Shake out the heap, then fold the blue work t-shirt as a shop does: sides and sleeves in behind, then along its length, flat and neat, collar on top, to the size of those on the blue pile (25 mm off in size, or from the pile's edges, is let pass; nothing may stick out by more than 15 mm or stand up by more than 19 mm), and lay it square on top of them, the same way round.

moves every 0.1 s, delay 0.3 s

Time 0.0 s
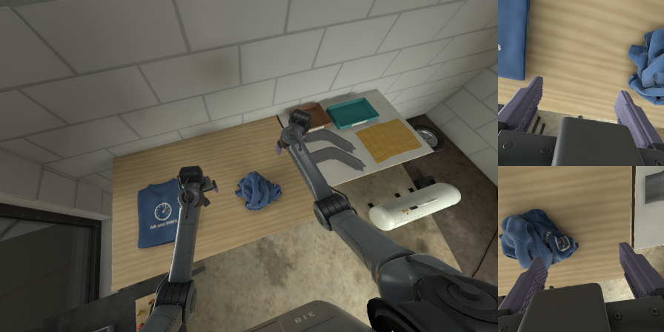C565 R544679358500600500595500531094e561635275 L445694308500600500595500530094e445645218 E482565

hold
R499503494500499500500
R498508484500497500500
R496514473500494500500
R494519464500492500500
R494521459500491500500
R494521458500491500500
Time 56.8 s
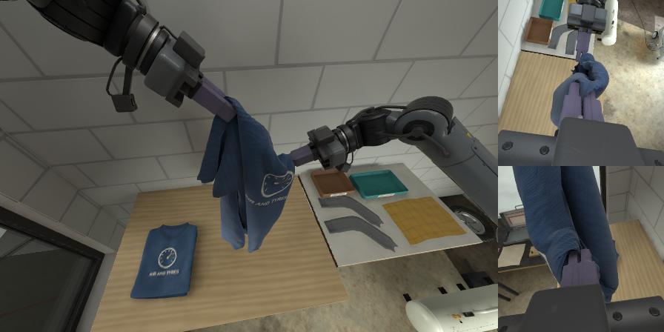C548 R518578324409540488487501599002e620572269 L489540321570571509513500401006e403523254 E492548

hold
hold
hold
hold
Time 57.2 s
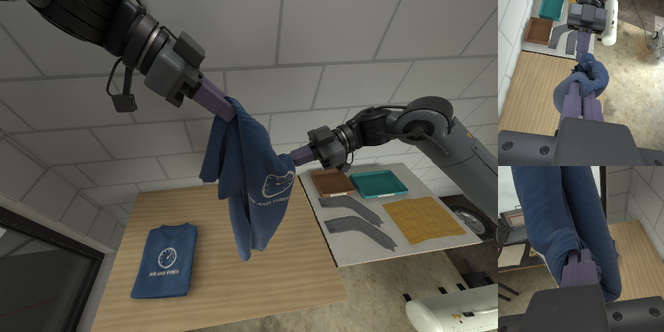C548 R518578324409540487487501599002e620572269 L489540321570571509513500401006e403523254 E492548

hold
hold
hold
hold
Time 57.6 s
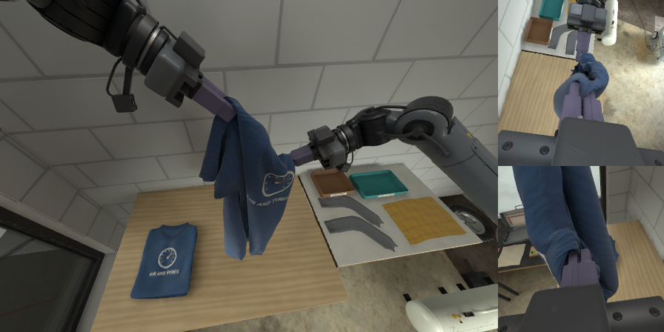C548 R518578324409540487487501599002e620572269 L489540321570571509513500401006e403523254 E492548

hold
hold
hold
hold
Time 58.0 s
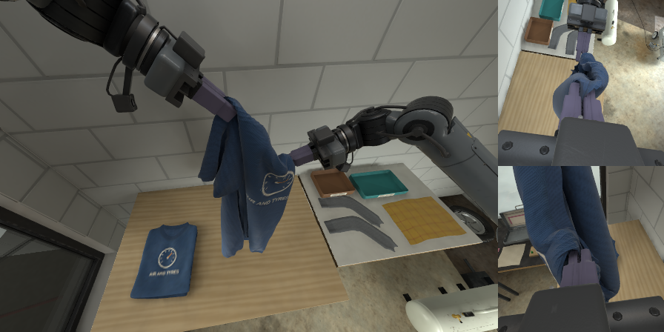C548 R518578324409540487487501599002e620572269 L489540321570571509513500401006e403523254 E492548

hold
hold
hold
hold
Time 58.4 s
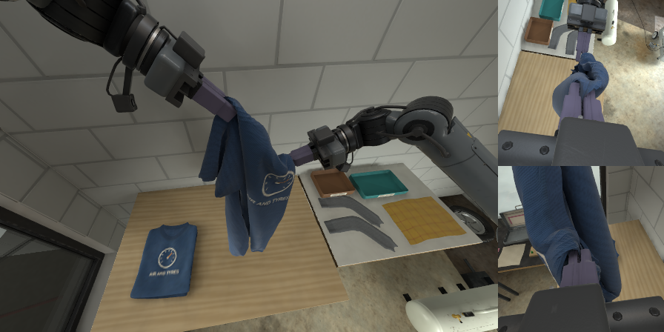C548 R518578324409540487487501599002e620572269 L489540321570571509513500401006e403523254 E492548

hold
hold
hold
hold
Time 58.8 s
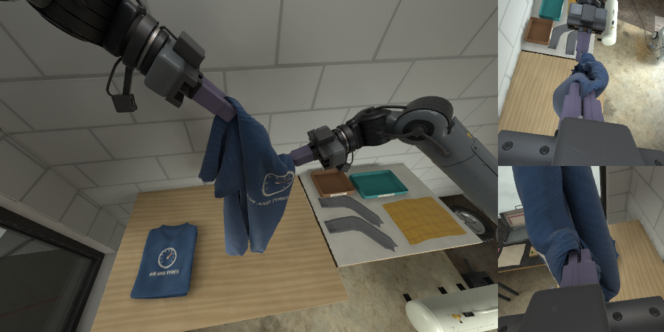C548 R518578324409540487487501599002e620572269 L489540321570571509513500401006e403523254 E492548

hold
hold
hold
hold
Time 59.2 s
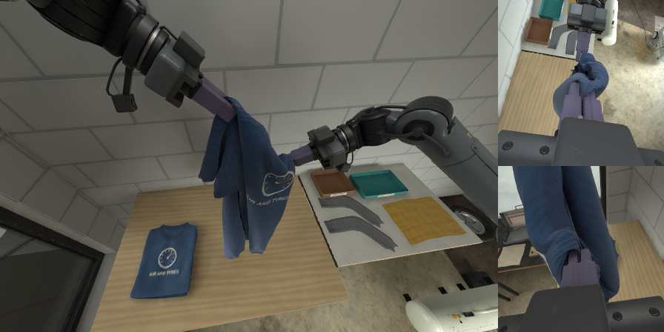C548 R518578324409540487487501599002e620572269 L489540321570571509513500401006e403523254 E492548

hold
hold
hold
hold
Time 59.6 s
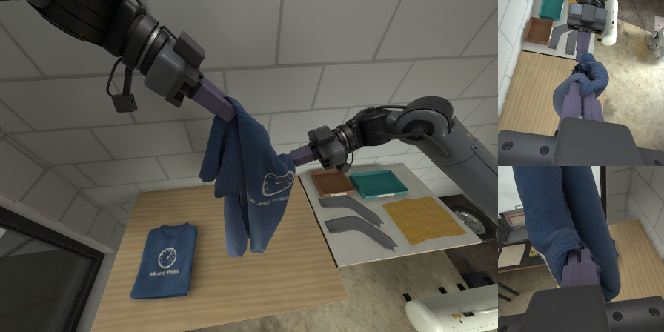C548 R518578324409540487487501599002e620572269 L489540321570571509513500401006e403523254 E492548

hold
R500501500500500500535
hold
R500500500
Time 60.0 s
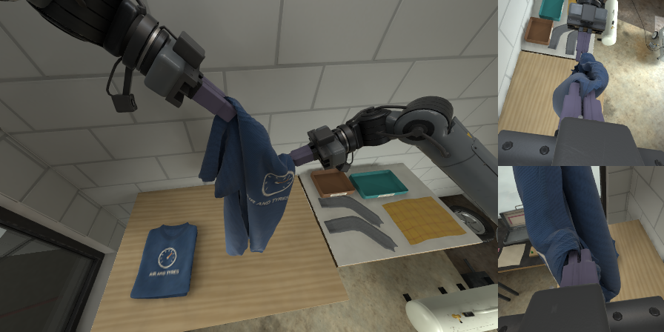C548 R518578324409540487487501599002e620572269 L489540321570571509513500401006e403523254 E492548

hold
hold
hold
R499503500500500500512
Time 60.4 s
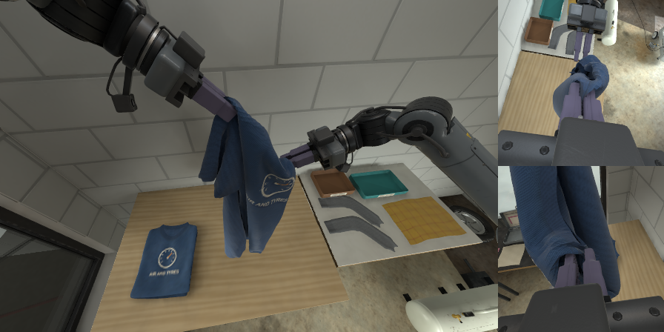C548 R518578324409540487487501599026e620572269 L489540321570571509513500401006e403523254 E492548

R497508500
R503512501500500500516
R516513502
R528511504500500500513
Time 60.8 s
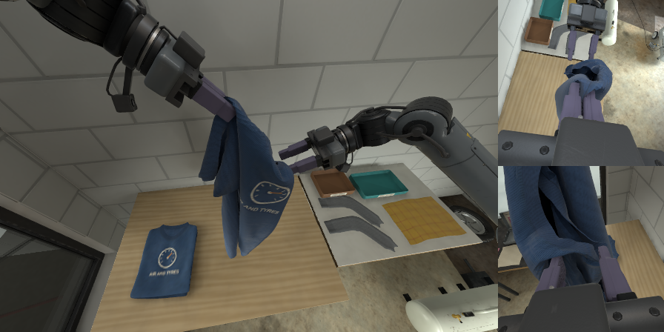C548 R517579324409540488487501599049e620573269 L489540321570571509513500401006e403523254 E492548

R533507505
R531504504500500500509
R527505503500500499500
R521510503500500499503
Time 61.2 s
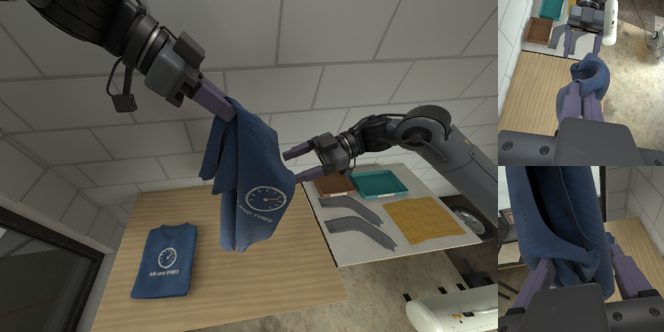C548 R526584325409540488487500599077e624573265 L489540321570571509513500401006e403523254 E492548

R516517503501500499500
R512525502501500498503
R510531502
R508534502500500498500
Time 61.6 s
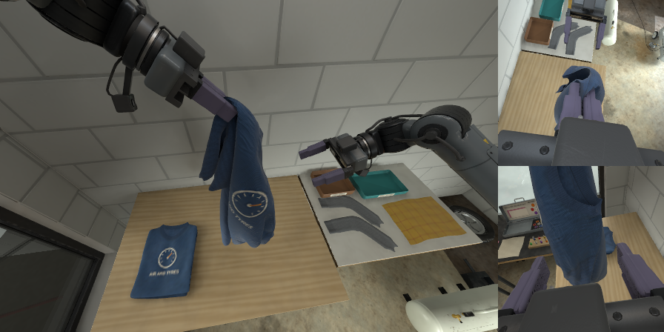C548 R537588327410541488487500599089e626572262 L489540321570571509513500401006e403523254 E492548

R506534501
R503533501500500498500
R501532500
R499530500501501499500
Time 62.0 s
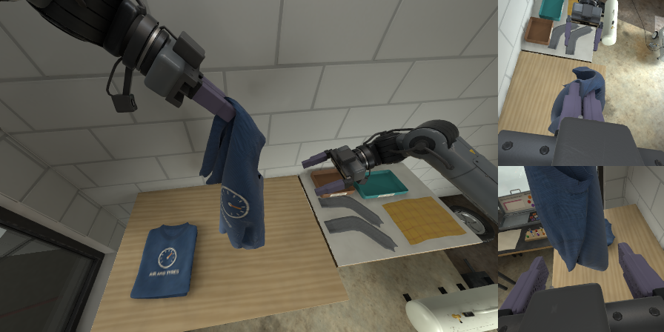C548 R541601328411543488487500599092e627576261 L489540321570571509513500401006e403523254 E492548

R498531500501501498500
R498529500500500498500
R496527500e497506502
R496523499500500499500e499503502
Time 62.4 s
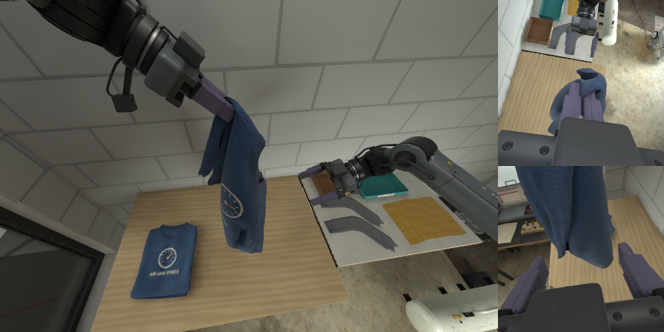C548 R541615328411545489487500599092e627580261 L489540321570571509513500401006e403523254 E492548

R496517499
R497510500
R499505500
hold
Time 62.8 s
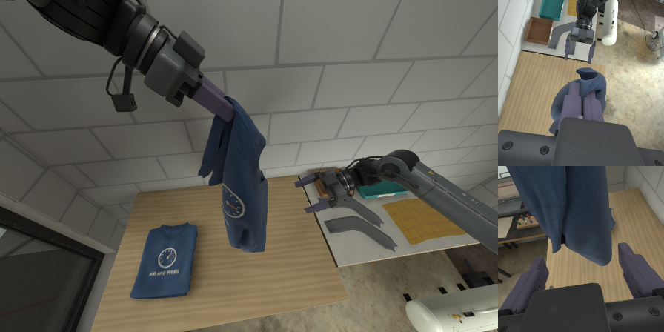C548 R540626327412547489487500599092e626582262 L489540321570571509513500401006e403523254 E492548

hold
hold
hold
hold
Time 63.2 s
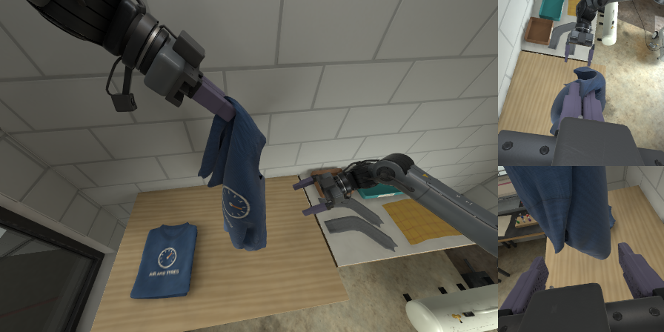C548 R539628327412547489487500599092e626582262 L489540321570571509513500401006e403523254 E492548

hold
hold
hold
hold
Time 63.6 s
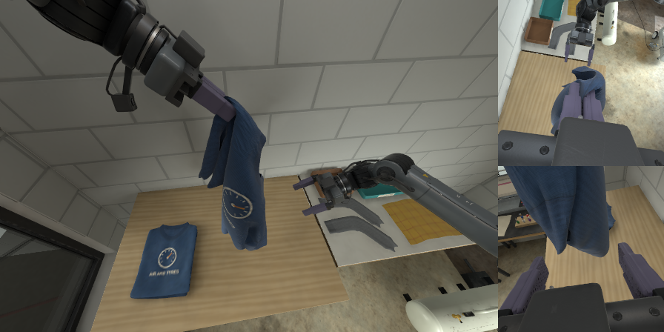C548 R539628327412547489487500599092e626582262 L489540321570571509513500401006e403523254 E492548

hold
hold
hold
hold
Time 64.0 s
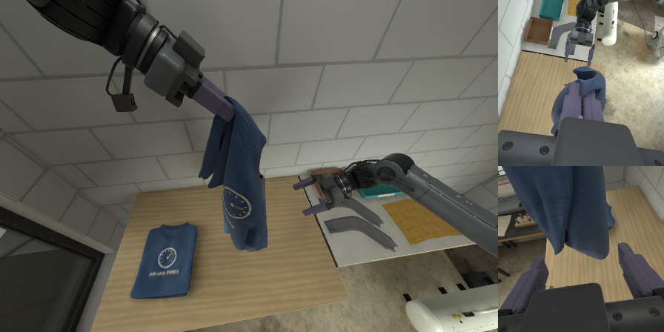C548 R539628327412547489487500599092e626582262 L489540321570571509513500401006e403523254 E492548

hold
hold
hold
hold
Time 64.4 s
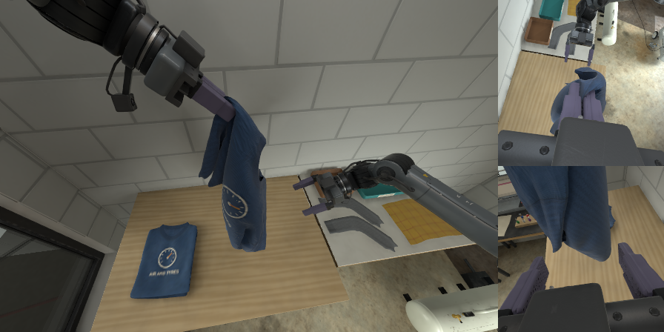C548 R539628327412547489487500599092e626582262 L489540321570571509513500401006e403523254 E492548

hold
R498499501500498500500 L500500499500502500500
R495498501500496500500 L500500498500504501500
R493497503500494500500 L500500496500506503500
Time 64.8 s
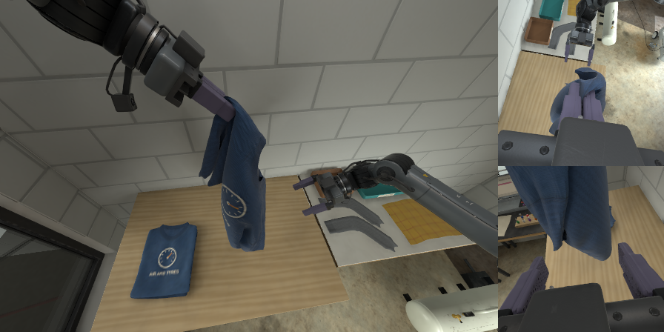C548 R539628327412547489487500599092e626582262 L489540321570571509513500401006e403523254 E492548

R492496503500493501500 L500500495500508503500e513486496
R492496503500492501500 L500500495500509503500e513484493
R492496502499492500500 L500500494500508504500
R491495503500492500500 L500500495500508504500
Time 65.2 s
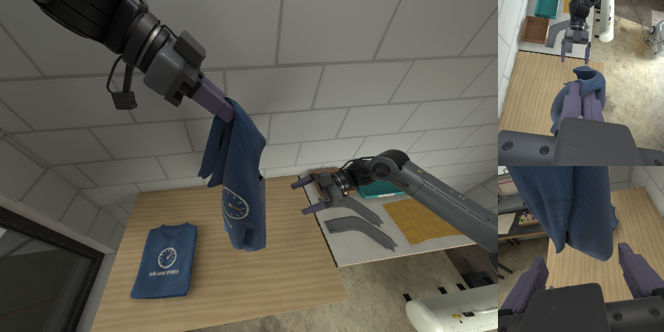C548 R537627328413547483480500598092e621581268 L489540319568573504505500400006e407519254 E492548

R491496503500492501500 L500500495500509503500
R491496503499492501500 L500501494500509503500
R492496503499492500500 L500501495500508504500
R493496503500493500500 L500500496500508503500
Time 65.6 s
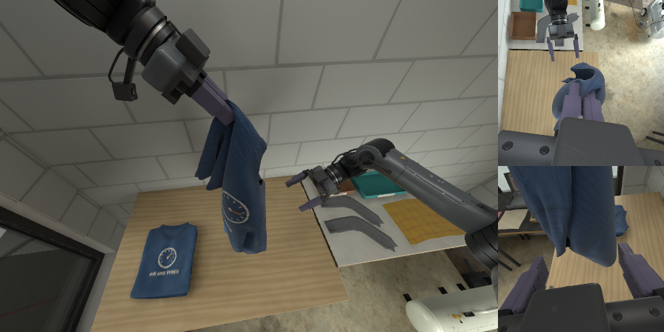C548 R533625329416546472468500595092e612577276 L489540317564576495492500400006e414513251 E492548

R494496502500494501500e481485511 L500500496500507503500
R495498501500495501500e485487508 L499500497500505502500
R496498502500497500500 L499499497500504501500
R498499501500498500500 L499500499500502501500
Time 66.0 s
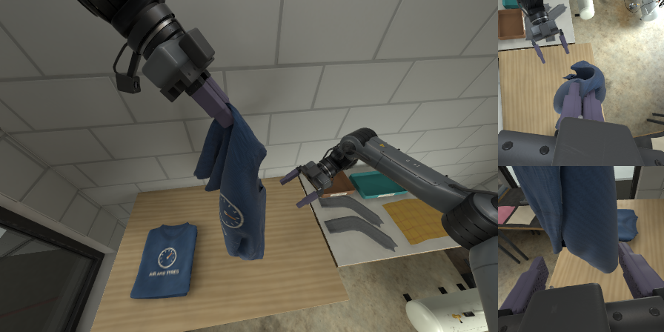C548 R530624331419545462458500591092e602570283 L489541315559579487480500402006e422509249 E492548

hold
hold
hold
hold
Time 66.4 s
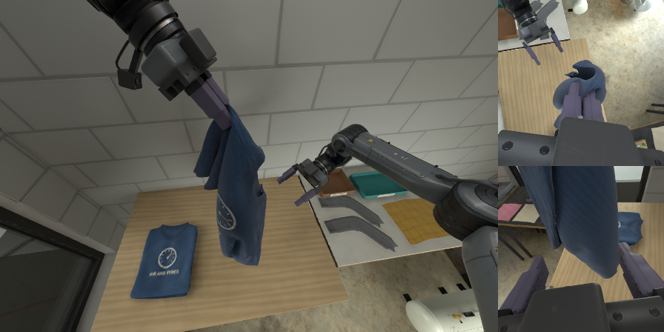C548 R529623331420544459454500589092e598568285 L488541314557581485475500403006e424507249 E492548

hold
hold
hold
hold
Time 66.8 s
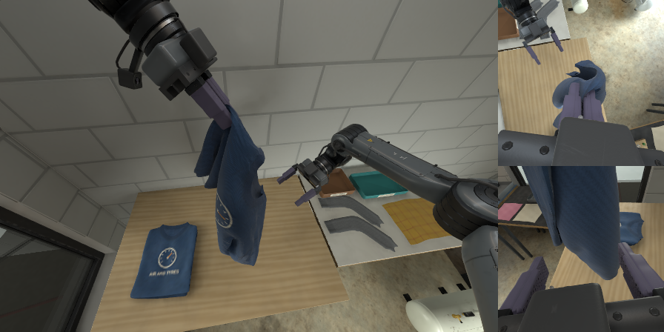C548 R529623331420544459454500589092e598568285 L488541314557581485475500403006e424507249 E492548

hold
hold
hold
hold
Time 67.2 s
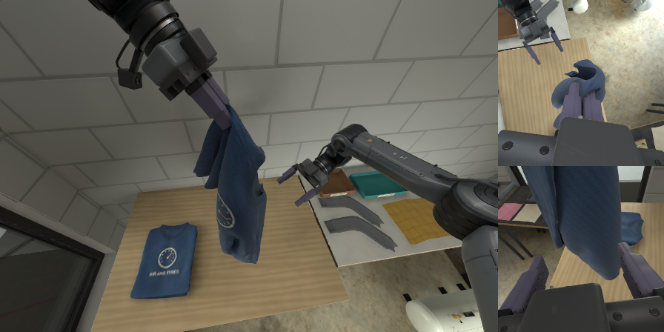C548 R529623331420544459454500589092e599568285 L488541314557581485475500403006e424507249 E492548

hold
hold
hold
hold
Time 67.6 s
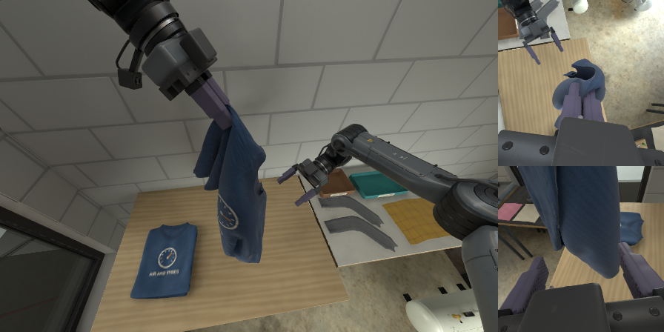C548 R529623331420544459454500589092e599568285 L488541314557581485475500403006e424507249 E492548

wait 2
R489501494499497501494
R479503487498494502486
R475503485498492503500
R477503486499492503478
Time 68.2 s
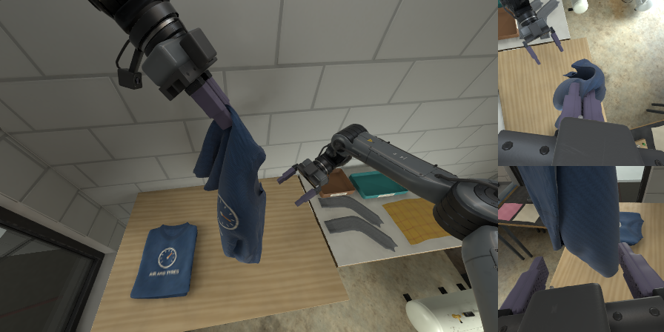C548 R528623331420544458453500589092e598568285 L488541314557581485475500403006e424507249 E492548

R476503486499493503500
R478503486498493502500
R486501491
hold
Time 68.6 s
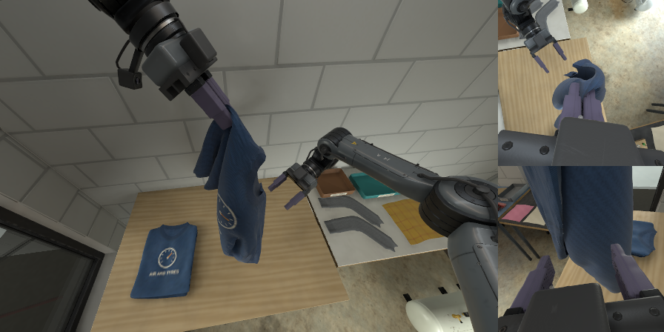C548 R517625325424540448443500582070e591570288 L488541314557581485475500403006e424507249 E492548

hold
hold
hold
hold
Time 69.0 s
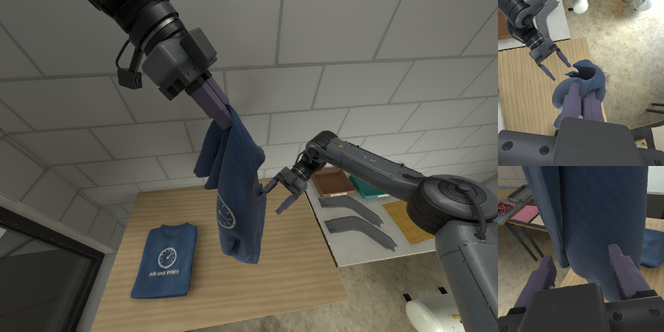C548 R512625322426538444440500580070e589570289 L488541314557581485475500403006e424507249 E492548

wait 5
R505500502 L500500498501502501500
R512500504500501501500 L500500497501504502500
R518500505 L500501496501506503500
R521500506500502500500 L500501496501507504500
R519500506500502500500 L500500496502507504500
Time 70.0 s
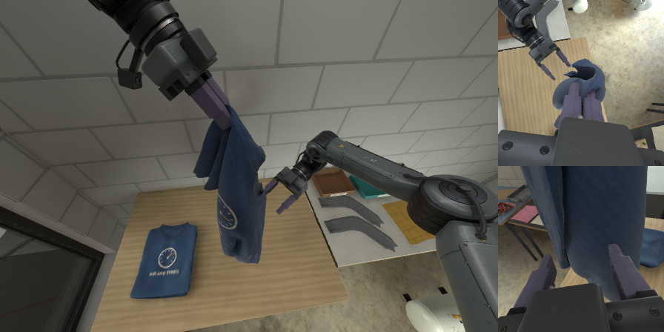C548 R514625322426538444440500580070e590569289 L488541314556582485473500404006e425506248 E492548

R517501504500502500500 L499501496502507504500
R510500502500502500500 L499500496502508504500
R505500501500502500500 L499500496501508503500
R501500500 L499500496501508503500
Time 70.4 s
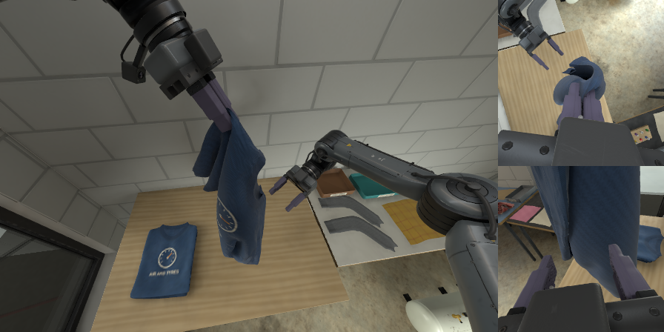C548 R523625324424537446442500581070e592567288 L488541312549585481464500407006e431504245 E492548

R500499499500501501497 L499500497502508502500
R500499498 L500500497502508502500
R501501497499501500500 L499500496502509502500
R500500496499501500500 L499500497502509502500
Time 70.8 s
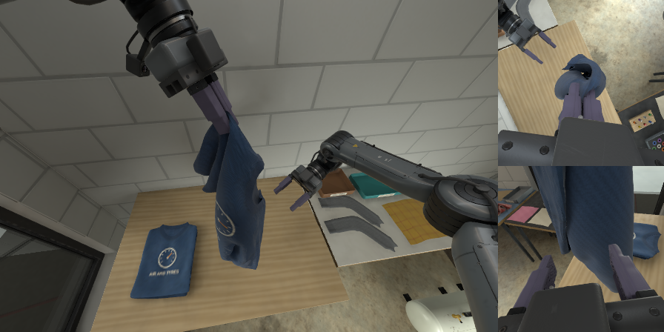C548 R524625325423537448444500583070e595568287 L488541310542588477452500412006e435502243 E492548

R500500495500501501500 L500500497502508502500
R500500494500501501500 L500500497502508502500
R501500493500502500500 L499500497502508502500
R501499493 L499500497502508502500
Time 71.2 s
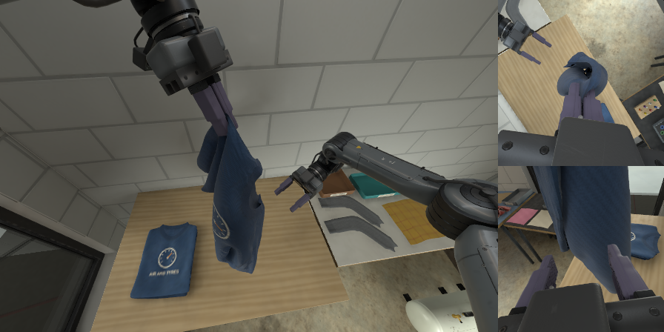C548 R525625323422536449445500584067e598570285 L488542309536590475441502419006e438501242 E492548

R502500492499501500497 L499500497502509502500
R501500492499501501500 L499500498502509502500
R501500490 L499500498502508502500
R501499489500501501500 L499500498501508502500
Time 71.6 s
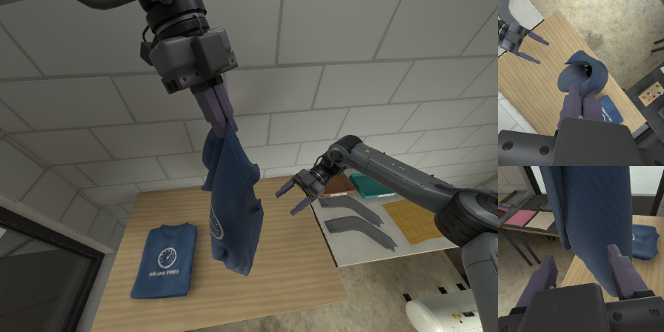C548 R525625320421536451447499585064e604574282 L487542307530592474431502428006e441499240 E492548

R502500489 L499500498501508502500
R502501489500501500500 L500500498502508502500
R501499488500502500497 L499500499502508502500
R502500487 L499500499502508502500
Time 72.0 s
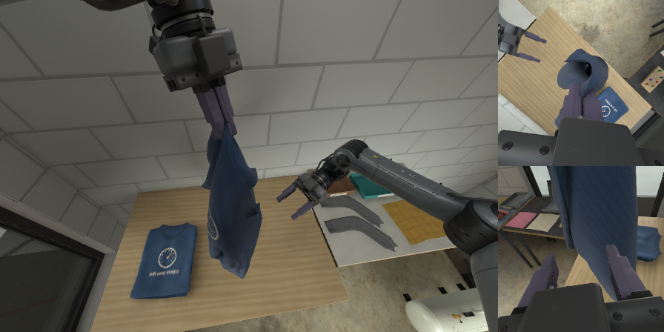C548 R525625316420534452448500586064e610577278 L487542306524593472422501437006e444499239 E492548

R502500489499501501500 L500499499502507502500
R501499492 L499499499501505501500
R501500493 L499500499501503501500
L500500500
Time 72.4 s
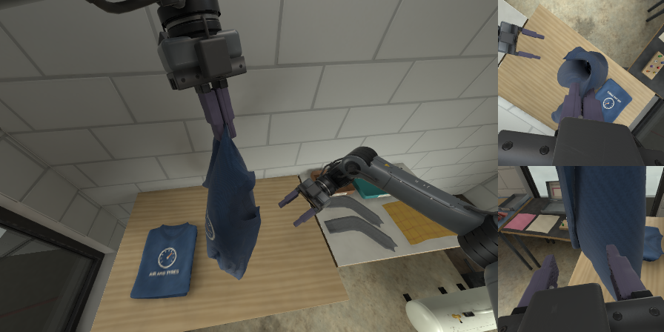C548 R526625310419534453450500587061e616581273 L487542306518595473415501447006e447498238 E492548

L500500500500501500500
hold
hold
hold
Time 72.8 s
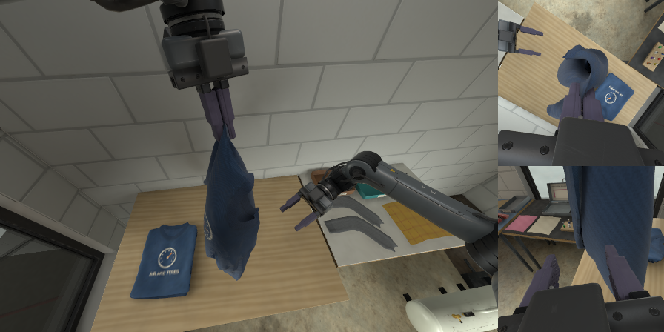C548 R526625308418534453450500587061e617581271 L486542306515595474413500451006e447498237 E492548

hold
hold
hold
hold
